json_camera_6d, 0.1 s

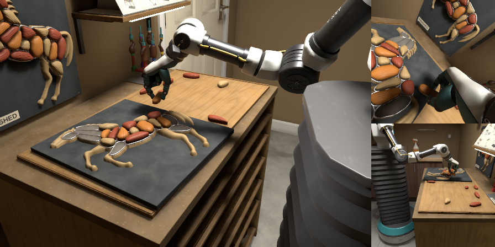R -88 -89 978, 1 88 48, -97 -10 22, 8, tips 15 30 124, 16 62 125, 7 45 63, -10 43 56, -22 41 51. Base. Camera 471, -1 -88 -47
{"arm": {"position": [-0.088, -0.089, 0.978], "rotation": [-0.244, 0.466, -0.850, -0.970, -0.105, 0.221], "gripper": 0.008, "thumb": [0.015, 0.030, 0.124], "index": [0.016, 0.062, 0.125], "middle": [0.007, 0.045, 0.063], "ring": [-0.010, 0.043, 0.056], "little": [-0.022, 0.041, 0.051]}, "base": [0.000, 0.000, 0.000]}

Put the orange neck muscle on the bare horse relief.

{"arm": {"position": [-0.089, -0.089, 0.977], "rotation": [-0.244, 0.466, -0.850, -0.970, -0.104, 0.221], "gripper": 0.000, "thumb": [0.016, 0.041, 0.121], "index": [0.017, 0.052, 0.122], "middle": [0.007, 0.045, 0.062], "ring": [-0.011, 0.043, 0.056], "little": [-0.021, 0.041, 0.051]}, "base": [-0.009, -0.034, 0.120]}
